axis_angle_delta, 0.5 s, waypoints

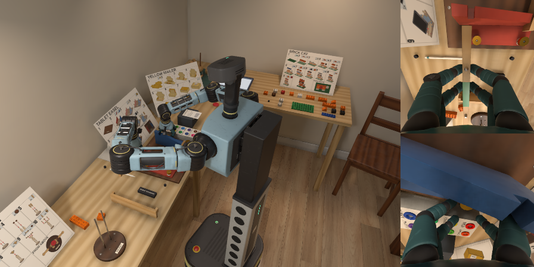R 550 -139 53, 14 -22 -97, 84 54 0, 35, tips 19 -25 131, 19 26 131, -19 24 131, -19 -24 131. L 484 200 162, 4 1 -100, -97 -26 -4, 5, tips 19 9 130, 19 -12 131, -19 -12 130, -19 9 130. Base. Camera -407 903 1212, 43 -64 -64, -82 -57 1

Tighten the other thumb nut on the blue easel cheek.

right position: -0.9 -0.3 0.1; rotation: -0.01 0.01 -1.00 36.9; gripper: 3.3; thumb: 0.0 0.1 0.0; index: 0.0 -0.1 0.0; middle: 0.0 0.0 0.0; ring: 0.0 0.0 0.0
left position: 0.0 0.0 0.0; gripper: 0.0; thumb: -0.1 -2.6 -1.6; index: -0.2 4.1 -3.2; middle: -0.2 3.9 -3.1; ring: -0.2 -3.9 -3.3
base: 0.0 0.0 0.0
